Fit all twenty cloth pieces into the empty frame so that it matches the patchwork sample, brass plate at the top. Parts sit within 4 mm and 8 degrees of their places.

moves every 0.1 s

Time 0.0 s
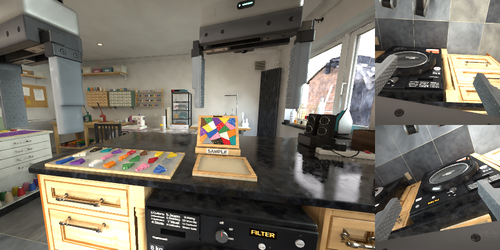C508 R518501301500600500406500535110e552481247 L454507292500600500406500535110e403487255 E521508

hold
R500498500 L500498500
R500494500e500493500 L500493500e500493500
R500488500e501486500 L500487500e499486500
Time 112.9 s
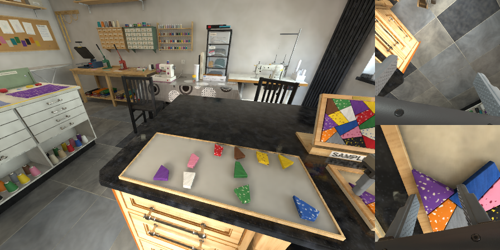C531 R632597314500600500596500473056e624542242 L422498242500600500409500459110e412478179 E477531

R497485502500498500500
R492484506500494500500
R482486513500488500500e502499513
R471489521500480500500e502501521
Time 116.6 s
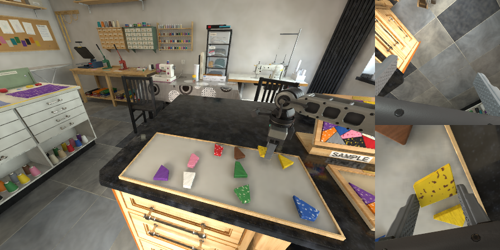C531 R576592354501600500550499586055e613537292 L422498242500600500409500459110e412478179 E477531

hold
hold
R506493497500497500500
R514486492500494500500
R528486485500491501500
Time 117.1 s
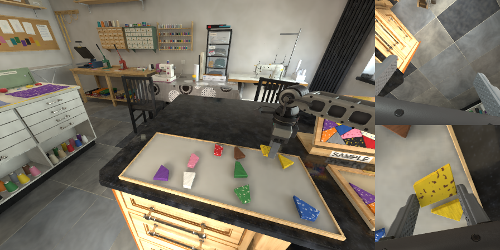C531 R579590352501600500546499589055e615536289 L422498242500600500409500459110e412478179 E477531

R541490479499487500500
R551494473499482500500e516505460 Le500500500
R557497470500480500500e515508455
R560500468500479500500e511508456
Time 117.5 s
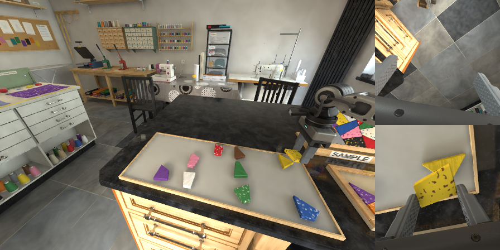C531 R600586342500600501524499597055e622538273 L422498242500600500409500459110e412478179 E477531

R562500467499479499500
R561501468499479499500
R559503469500479500500
R554507472500480500500e501502475
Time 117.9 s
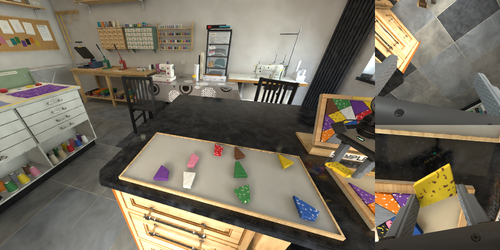C531 R626587328500600500493500600055e624540256 L422499242500600500409500459110e412478179 E477531

R546511476500483499500e500504482
R533515483500488499500e500503489
R520516490500493499500e500501494
R509510495e500501498
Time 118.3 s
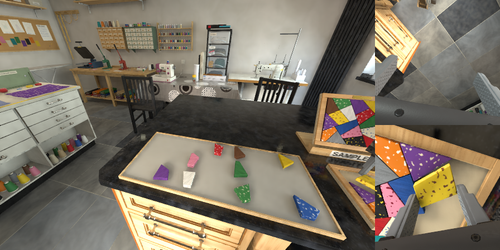C531 R641592321500600500474500597055e624540250 L422498242500600500409500459110e412478180 E477531

R503503498500499500500e500501500
R500500500
hold
hold
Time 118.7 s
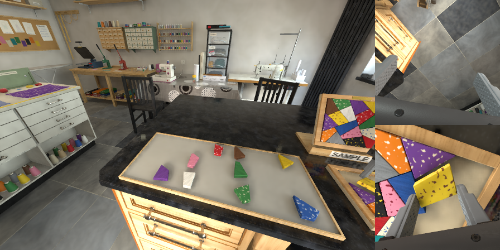C531 R642594320500600500473500596055e624541250 L422498242500600500409500459110e412478179 E477531

R500502501
R500505501
R500506500
R500506500
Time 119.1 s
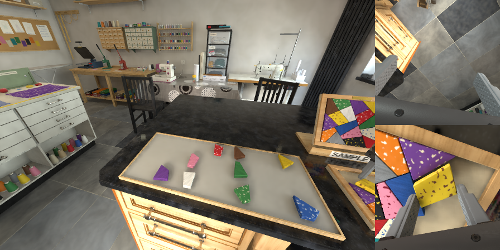C531 R642596320500600500473500596055e624541250 L422498242500600500409500459110e412478179 E477531

R499505500
R499505499
hold
hold
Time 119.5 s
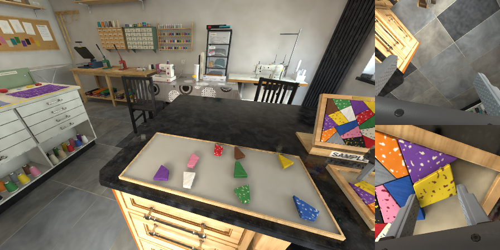C531 R642597320500600500473500596055e624541250 L422498242500600500409500459110e412478179 E477531

hold
R500500500500500500510
R500500500500500500507
hold
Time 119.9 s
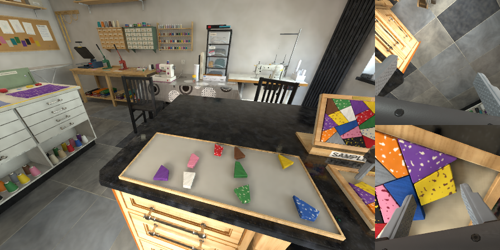C531 R642597320500600500473500596062e624541250 L422498242500600500409500459110e412478179 E477531

hold
R500496500
R500489500
R497485501
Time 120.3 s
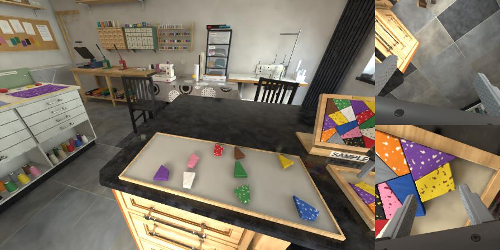C531 R642594320500600500473500596062e624541250 L422498242500600500409500459110e412478179 E477531

R490486502500501500500
R478489503e500501499
R464491505500503500500e500501500
R451492507500504500500e500502503
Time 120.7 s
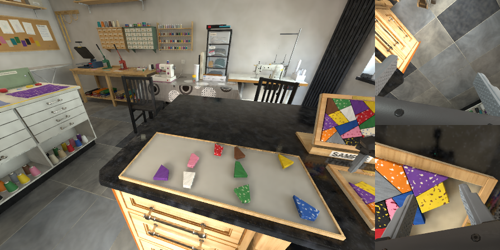C531 R630590322500600500477500597062e624540250 L422498242500600500409500459110e412478179 E477531

R441493508500504500500e500502509
R436495508500504500510
R435497508500505501500
R435498507500505501500
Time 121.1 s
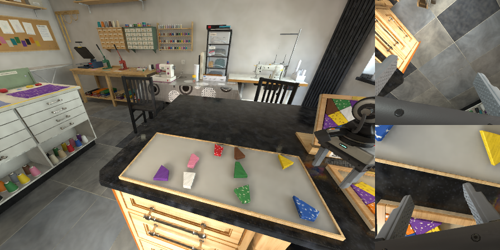C531 R603588325501600500483500599072e624540255 L422499242500600500409500459110e412478179 E477531

R435499506500505501500e498497530
R435500506500505501500e496498536
R434500506500505501500e493497542
R434501505500505501500
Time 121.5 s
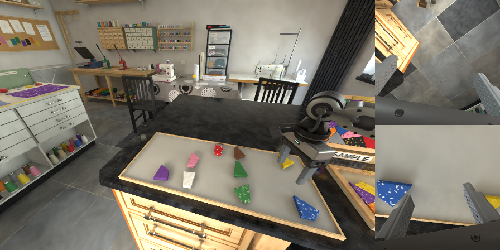C531 R574587327501600500490500600072e622538270 L422498242500600500409500459110e412478179 E477531

R435501504500505500500
R435500503500505500500
R435500503500505501500
R435502503500505501500e465493553
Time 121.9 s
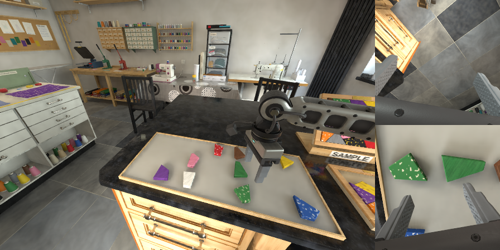C531 R546588328501600500497500600072e613536293 L422498242500600500409500459110e412478179 E477531

R435503502500505501500e458491552
R435504502500504501500
R435505502500505501500
R439507501500505501500
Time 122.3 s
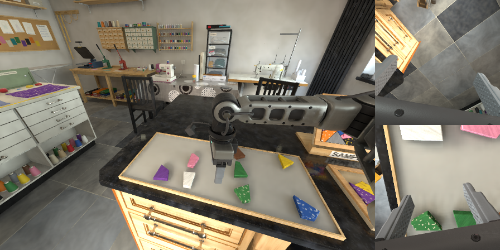C531 R518590328501600500505500600072e592533314 L422498242500600500409500459110e412478179 E477531

R445508500500504500500
R457509500501503500500
R472510500501502501500
R486508501
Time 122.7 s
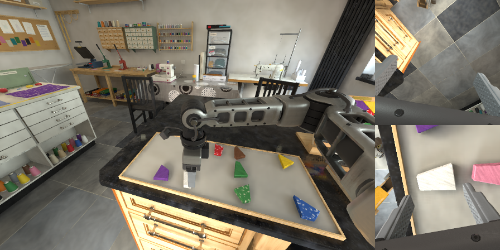C531 R502594327501600500509500600072e574534323 L422498242500600500409500459110e412478179 E477531

R495503501
hold
R500500500
hold
R500504500
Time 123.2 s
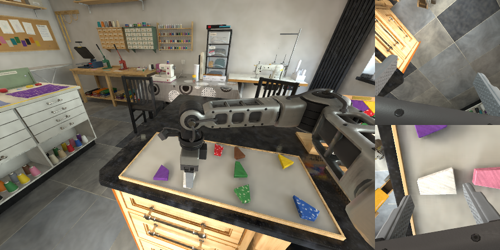C531 R501594328500600500508500600072e573535324 L422498242500600500409500459110e412478179 E477531

R501511500500501500500
R501514500
R501511501
R500506500
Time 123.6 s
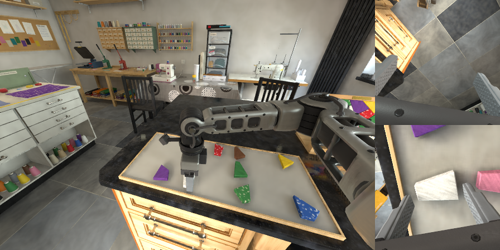C531 R501599328500600500509500600072e573537324 L422498242500600500409500459110e412478179 E477531

R500503500
hold
R500500500
R500500500500500500481
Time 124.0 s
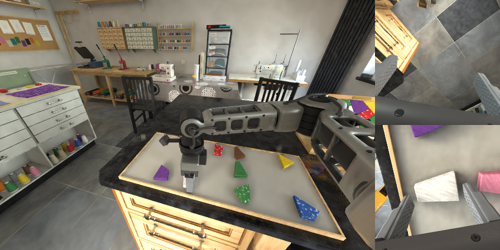C531 R501600328500600500509500600071e573537324 L422498242500600500409500459110e412478179 E477531

hold
hold
hold
R500498500500500500493
R500493500500500500504
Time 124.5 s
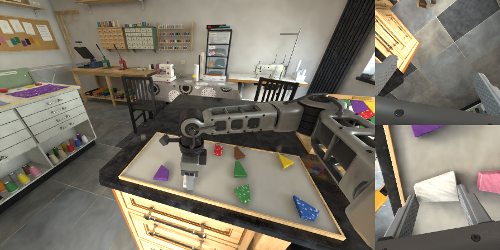C531 R501599327500600500509500600057e573537324 L422498242500600500409500459110e412478179 E477531

R500488500
R500485500
R500484500
R500489500e499493500
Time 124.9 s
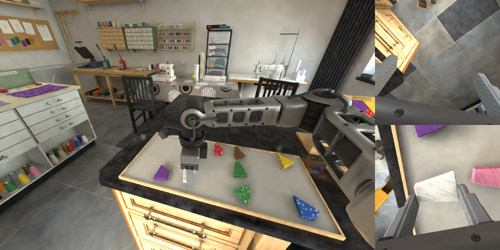C531 R501593328500600501509499600057e573535324 L422498242500600500409500459110e412478179 E477531

Re499495500
hold
hold
R506495500
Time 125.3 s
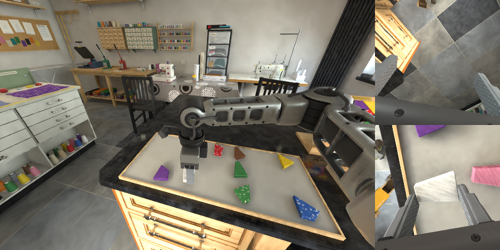C531 R502592327500600500509500600057e573534323 L422498242500600500409500459110e412478179 E477531

R515491501500499500500
R529490501500497500500
R542492501499496500500
R553493501499496500500
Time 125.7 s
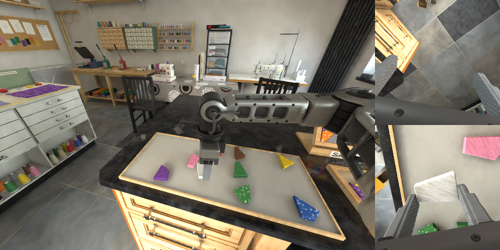C531 R516588328500600500505500600057e585533319 L422498242500600500409500459110e412478179 E477531

R560494500500495500500
R563495500500495499500
R563496500500495499500
R562498500500495499500
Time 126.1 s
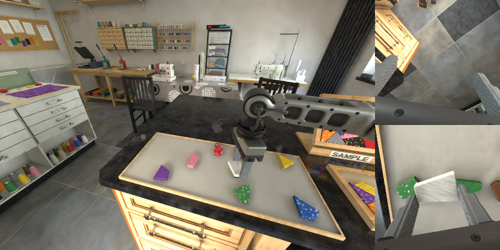C531 R543586329500600500497500600057e607535301 L422498242500600500409500459110e412478179 E477531

R562499499500494499500
R562499499500494499500
R563499498499495499500
R563500498499495500500e516507453
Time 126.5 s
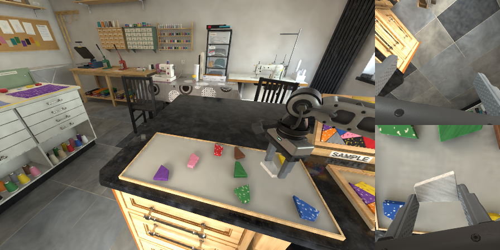C531 R570586328500600500489500599057e619537280 L422498242500600500409500459110e412478179 E477531

R562500498500495500500e512508456
R562500497500495499500e508508462
R562500496500494499500e505506467
R562501496500494499500
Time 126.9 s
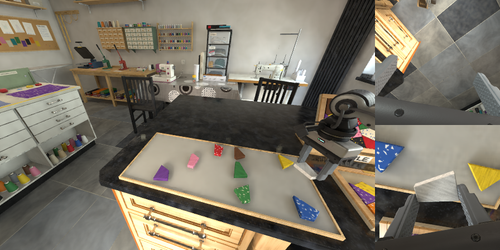C531 R597586327500600500481500598057e624540263 L422499242500600500409500459110e412478179 E477531

R562502496500494499500
R562503495500495499500
R562504495500495500500e500504487
R562506494500494500500
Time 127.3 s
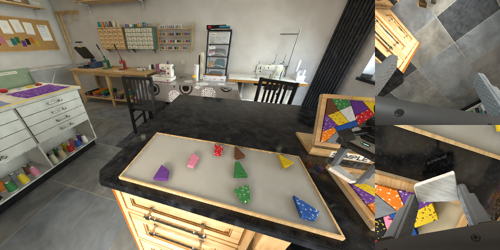C531 R624588325499600500474500596057e624541254 L422499242500600500409500459110e412478179 E477531

R561508494500494499500
R556509494500495499500
R547509495500496499500e500500505
R533510497500497499500e500501506
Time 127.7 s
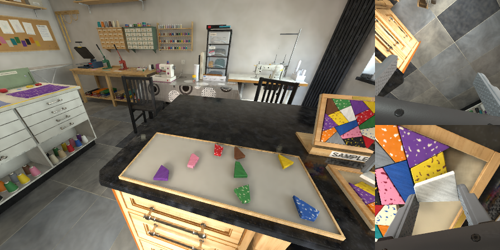C531 R647591323500600500467500595057e624540254 L422498242500600500409500459110e412478179 E477531

R520510499e500501505
R509506500500499499500e500501503
R502502501
hold
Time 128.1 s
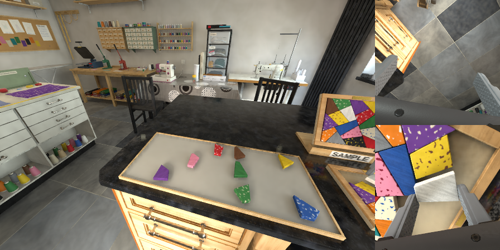C531 R650594323500600500466500594057e624541256 L422498242500600500409500459110e412478179 E477531

hold
R500503501
R500505501
R500506500
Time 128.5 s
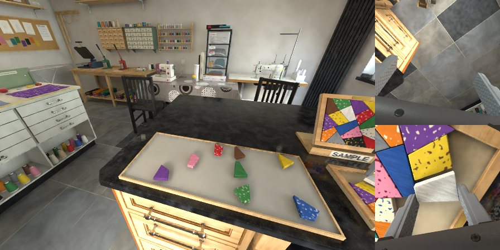C531 R650595323500600500466501594057e624541256 L422498242500600500409500459110e412478179 E477531

R500506500
R500505499
R500504499
hold
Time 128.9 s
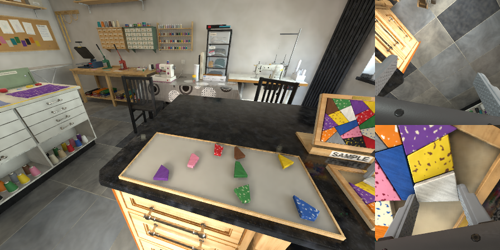C531 R650597323500600500466501594057e624541255 L422498242500600500409500459110e412478179 E477531

hold
hold
R500500500501500500510
R500500500501500500507
R500500500500500500500
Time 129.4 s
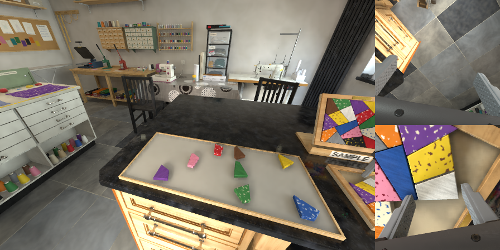C531 R650597323500600500466500594067e624541255 L422498242500600500409500459110e412478179 E477531

hold
R500496500
R500489500
R497486500500502500500
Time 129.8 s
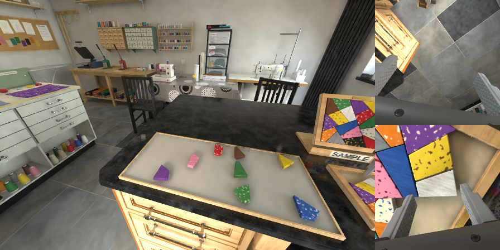C531 R650594323500600500467500594064e624540255 L422498242500600500409500459110e412478179 E477531

R493487500500505500500
R486490499500512500500
R477492499500520500500e500502493
R468493498500527500500e500503492
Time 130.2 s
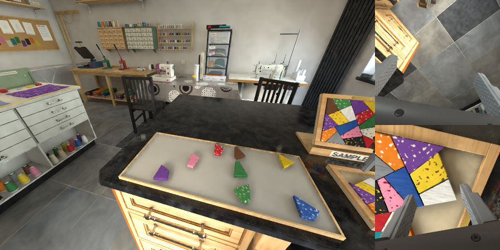C531 R642590322501600500488500599064e624540253 L422498242500600500409500459110e412478179 E477531

R462493498500532500500e499505490
R459495498500534501500
R458496498500535501500
R458498497500536501497
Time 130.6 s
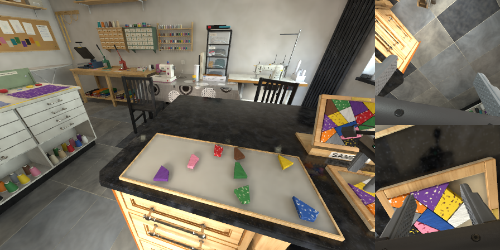C531 R625589321501600500538500592064e624542249 L422499242500600500409500459110e411478179 E477531

R459498498500536500500e500504499
R459499498500536501500
R458499498500536501500
R458499498500535501500
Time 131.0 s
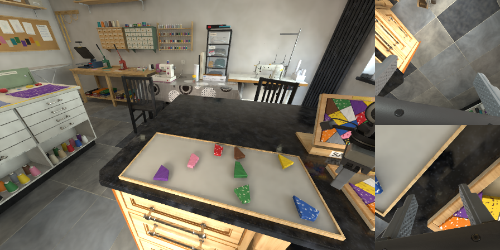C531 R607588320501600500580500560061e624542250 L422498242500600500409500459110e412478179 E477531

R458500498500535500500e500502511
R458501498500536500500
R459500498500536501500
R459500497500536501500
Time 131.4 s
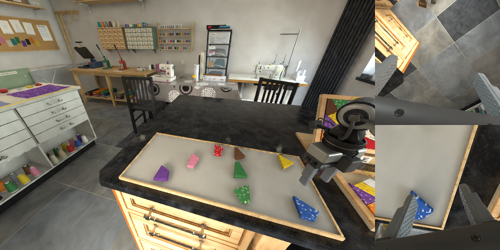C531 R589588318500600500599500512061e624542255 L422499242500600500409500459110e412478179 E477531

R458500498500536500500
R458501498500536500500e499498525
R458502498500536501500
R459503498500536501500
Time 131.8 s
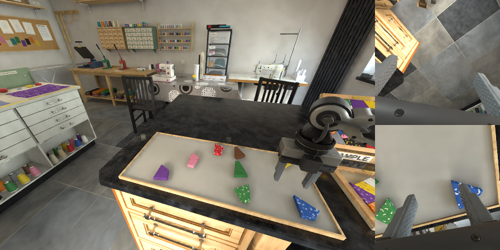C531 R571588317500600500591500460061e623540266 L422498242500600500409500459110e412478179 E477531

R459503498500536500500
R458505498500535500500
R458506498501535501500
R461507498500534501500
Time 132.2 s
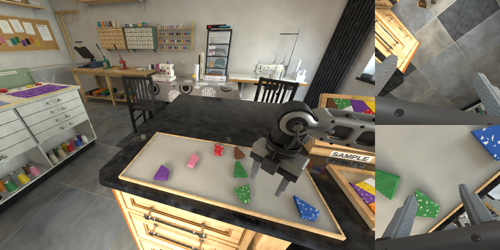C531 R553590316500600500559500419061e618537282 L422498242500600500409500459110e412478179 E477531

R465507498500531501500
R473508499500524500500
R482508499500516500500
R491507499500509500500
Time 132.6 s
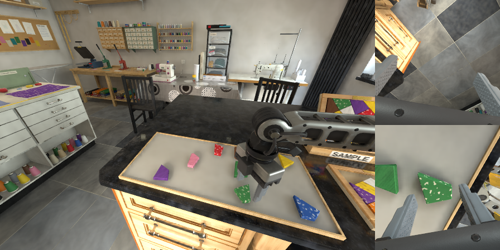C531 R542594315501600500531500405061e612536295 L422498242500600500409500459110e412478179 E477531

R496503500
R499500500
hold
hold
hold
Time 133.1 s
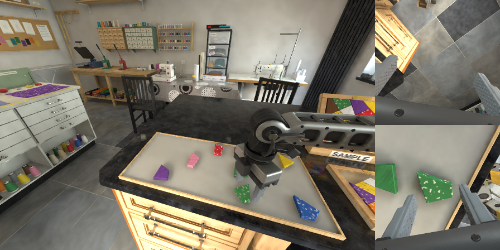C531 R542594315501600500530500405061e611536296 L422498242500600500409500459110e412478179 E477531

R501508500
R501515501
R501514501
R500508500
